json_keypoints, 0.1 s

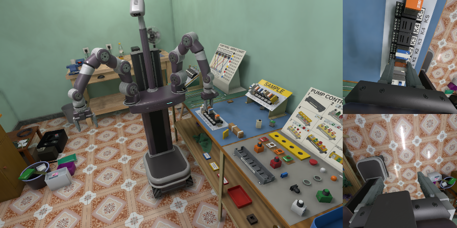R 240 -497 140, 0 0 -100, 0 -100 0, 94. L 264 329 72, 1 -1 -100, -1 -100 1, 32. Base. Camera 1386 -256 776, -83 22 -51, 31 94 -10
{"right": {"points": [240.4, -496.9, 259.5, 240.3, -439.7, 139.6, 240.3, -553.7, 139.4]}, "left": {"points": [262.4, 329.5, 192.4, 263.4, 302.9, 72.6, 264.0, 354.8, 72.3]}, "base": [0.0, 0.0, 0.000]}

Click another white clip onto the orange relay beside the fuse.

{"right": {"points": [240.5, -496.8, 259.5, 240.4, -439.7, 139.6, 240.4, -553.7, 139.5]}, "left": {"points": [261.6, 328.7, 181.1, 262.9, 318.1, 61.1, 263.1, 338.4, 61.1]}, "base": [-0.2, 0.0, 0.000]}
